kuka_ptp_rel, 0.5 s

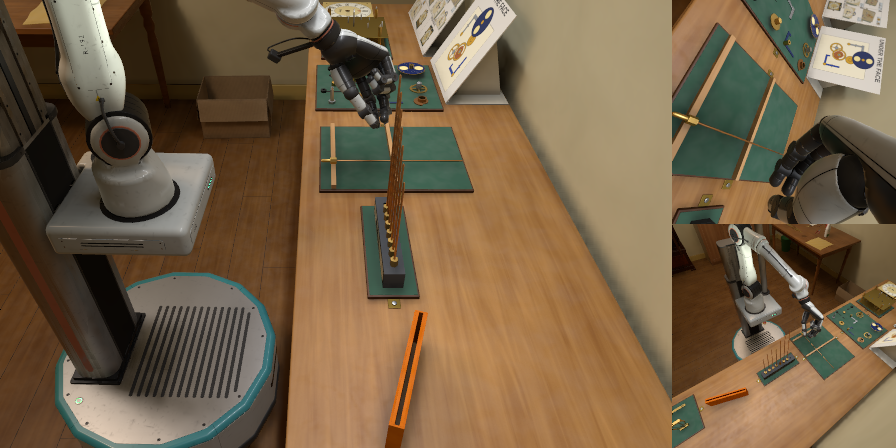R joints -21 -7 125 -33 28 -42, 577 116 171, 44 -53 -73, 52 81 -27, 8, tips 21 52 176, 33 82 178, 9 81 178, -14 57 94, -30 55 84. Torso joints 430. Base. Camera 497 -870 743, 0 74 -67, 100 1 1

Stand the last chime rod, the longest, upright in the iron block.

PTP_REL {A1 7.00, A2 7.36, A3 -6.98, A4 39.18, A5 10.93, A6 -46.38}
GRIP(8.7)
